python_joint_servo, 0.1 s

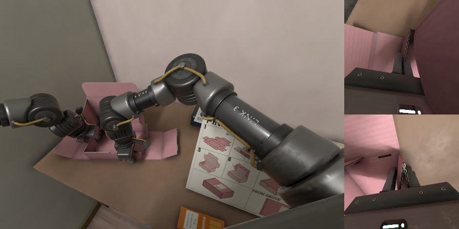R joints 94 -16 -116 79 -63 8 108, 461 88 14, 2 1 -100, -98 20 -2, 30. L joints 94 37 -116 102 -52 -19 -42, 591 249 35, 38 -9 -92, -23 -97 0, 3. Torso joints 696. Base. Camera 123 -18 594, 68 -15 -71, -22 -98 0
right.servo_j([1.645, -0.287, -2.029, 1.375, -1.108, 0.145, 1.889])
right.gripper.move(0.030)
left.servo_j([1.647, 0.646, -2.020, 1.784, -0.900, -0.330, -0.727])
left.gripper.move(0.003)
torso.move(0.696)
base.move(0.000, 0.000, 0.000)

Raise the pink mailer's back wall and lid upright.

right.servo_j([1.638, -0.261, -2.081, 1.342, -1.066, 0.183, 1.724])
right.gripper.move(0.031)
left.servo_j([1.651, 0.601, -2.044, 1.773, -0.948, -0.322, -0.576])
left.gripper.move(0.000)
torso.move(0.693)
